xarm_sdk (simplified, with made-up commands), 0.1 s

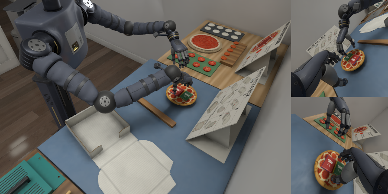R 661 11 92, 6 10 -99, 49 86 12, 64, tips 15 7 125, 21 86 126, 4 86 126, -13 86 122, -28 89 109. L 632 160 133, 19 -30 -93, -52 78 -36, 65, tips 15 -8 124, 21 -87 126, 4 -88 125, -12 -88 122, -28 -90 109. Base. Camera 614 -795 821, -12 68 -72, 98 20 3
right.set_servo_cartesian([661.1, 10.6, 92.0, 173.2, 0.1, 150.6])
right.set_gripper_position(567)
right.move_thumb(15.4, 6.8, 124.8)
right.move_index(21.2, 86.1, 125.7)
right.move_middle(4.0, 85.7, 125.6)
right.move_ring(-12.9, 86.4, 121.9)
right.move_little(-27.7, 88.5, 109.0)
left.set_servo_cartesian([632.3, 160.1, 132.7, -159.0, -0.4, -146.6])
left.set_gripper_position(577)
left.move_thumb(15.4, -7.6, 124.5)
left.move_index(21.0, -87.4, 125.6)
left.move_middle(3.8, -88.0, 125.4)
left.move_ring(-12.5, -88.2, 121.6)
left.move_little(-28.0, -90.5, 108.5)
base.move(0.0, 0.0, 0.0)

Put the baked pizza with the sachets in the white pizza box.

right.set_servo_cartesian([664.0, -3.5, 92.5, 169.5, 0.0, 150.6])
right.set_gripper_position(524)
right.move_thumb(15.4, 9.2, 124.8)
right.move_index(21.2, 84.6, 125.6)
right.move_middle(4.0, 84.3, 125.6)
right.move_ring(-12.9, 86.8, 122.0)
right.move_little(-27.7, 88.3, 109.1)
left.set_servo_cartesian([652.3, 148.3, 124.1, -158.8, -0.2, -146.4])
left.set_gripper_position(522)
left.move_thumb(15.4, -14.6, 124.5)
left.move_index(21.0, -85.1, 125.7)
left.move_middle(3.8, -86.1, 125.4)
left.move_ring(-12.5, -86.5, 121.7)
left.move_little(-27.9, -87.9, 109.1)
base.move(0.2, 0.0, 0.0)
